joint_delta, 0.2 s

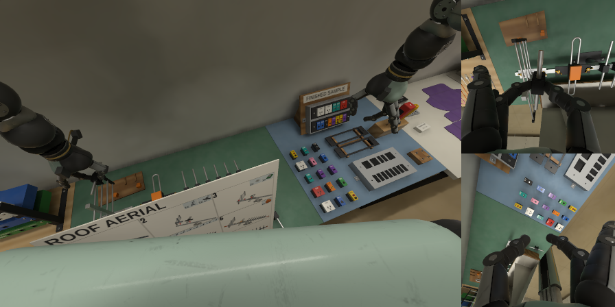R joints 127 62 -130 90 -84 16 -116, 510 -480 414, 0 0 -100, -66 -75 0, 26, tips 0 -23 145, 23 101 130, 0 21 146, -23 102 129. L joints 122 78 -129 125 -84 -1 -131, 378 419 331, -1 8 -100, 8 -99 -8, 15, tips 0 17 144, 23 -87 142, 0 -16 146, -23 -78 145. Torso joints 935. Base. Camera 121 -8 847, 52 -3 -85, -7 -100 0

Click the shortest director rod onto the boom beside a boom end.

R496494500495502502500501t500500500i500502499m500500500r500500500 L498497499495503501497486t500468481i500497498m500548464r500500500 B491498464
